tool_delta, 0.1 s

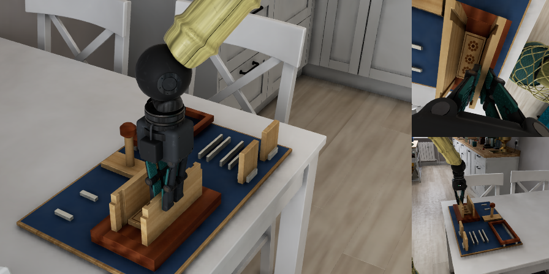R -58 597 782, 0 100 0, 85 0 -53, 12. Camera 1448, 1 52 85, 100 -2 0

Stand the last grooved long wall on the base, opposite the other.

R500500501499500500488
